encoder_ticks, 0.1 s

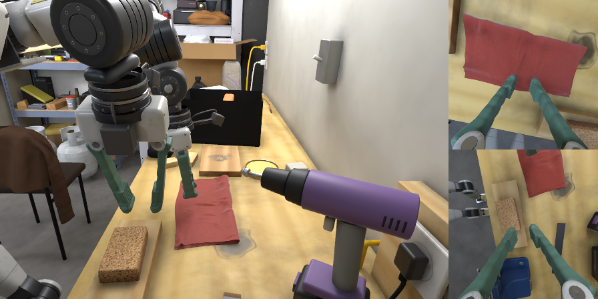R joints 147 33 -113 107 -64 24 75, 548 -178 1068, 0 21 -98, 100 3 0, 27. L joints 134 5 -116 90 -65 8 2, 594 52 951, 13 0 -99, 13 -99 2, 27. Torso joints 447. Camera 662 -543 1309, 2 92 -39, 100 -2 2
3715,2421,757,3264,1325,2321,2899,27,3570,2104,730,3068,1310,2139,2072,27,447

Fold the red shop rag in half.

3715,2421,757,3264,1325,2321,2899,27,3558,2129,745,3078,1296,2131,2153,22,447
